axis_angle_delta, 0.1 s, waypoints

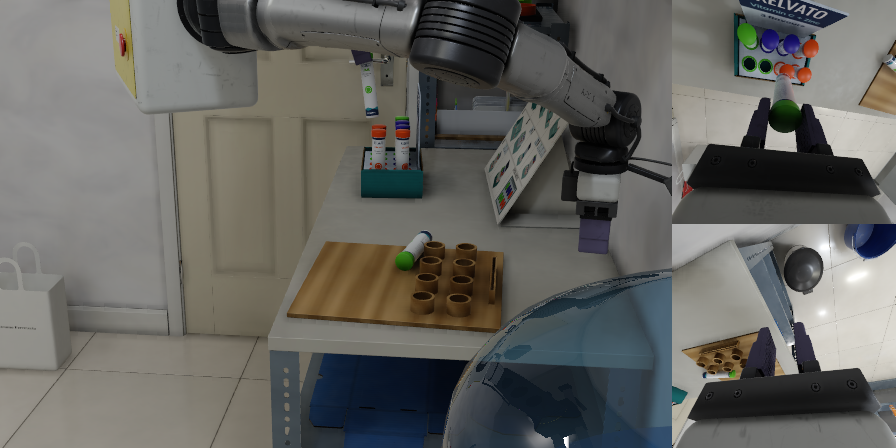R 480 -450 1071, 1 0 -100, -58 -81 0, 26. L 511 542 1163, 23 -23 -95, -38 -91 13, 33. Base. Camera -248 -1475 1528, 31 89 -34, 95 -33 0

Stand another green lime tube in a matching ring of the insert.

right position: 0.0 0.0 0.0
left position: 0.8 2.9 -5.6; rotation: 0.97 -0.03 0.22 0.5; gripper: 2.8
base: 0.0 0.0 0.0
